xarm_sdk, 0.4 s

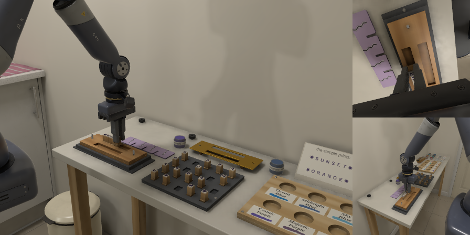R 461 12 54, 0 -1 -100, -99 -14 0, 13. Camera -95 -801 493, 66 66 -36, 71 -70 1
arm.set_servo_cartesian([460.6, 11.7, 54.4, 180.0, -0.3, -82.1])
arm.set_gripper_position(97)

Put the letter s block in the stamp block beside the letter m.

arm.set_servo_cartesian([460.1, 13.9, 46.0, 180.1, -0.2, -82.1])
arm.set_gripper_position(50)
